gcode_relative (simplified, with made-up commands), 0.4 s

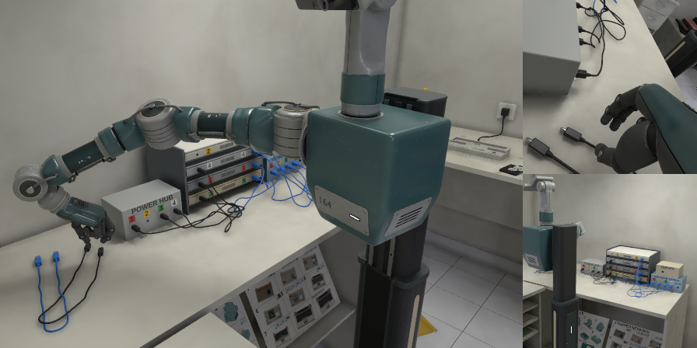R 438 -531 73, -5 -15 -99, -94 34 0, 24, tips 15 27 124, 24 67 125, 6 67 125, -10 40 66, -21 39 60. Base. Camera 614 498 639, -52 -76 -38, -82 57 -1

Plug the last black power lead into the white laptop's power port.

G91 G1 X-4.6 Y-10.3 Z-10.5 A0.0 B0.0 C-0.3 S24.7
